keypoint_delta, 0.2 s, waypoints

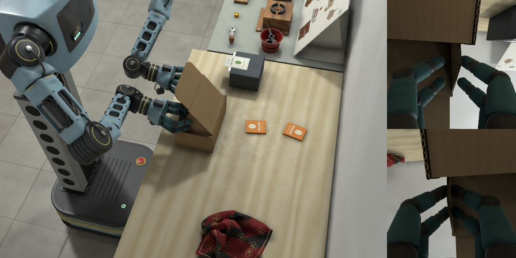R -60 1181 898, 93 23 -30, 32 -6 94, 0, tips 18 -8 130, 19 5 130, -19 6 130, -19 -6 130. L -37 1177 1053, 95 23 -21, 20 5 98, 19, tips 19 18 131, 19 -17 131, -19 -17 131, -19 17 131. Base. Camera 1311, -3 80 59, 100 4 0

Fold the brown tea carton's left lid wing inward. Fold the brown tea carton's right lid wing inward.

R500500500500501499500502499t500517490i500477485m500474483r500525484 L467464499483544486483542495t500500500i500499500m500499500r500500500 B500500500
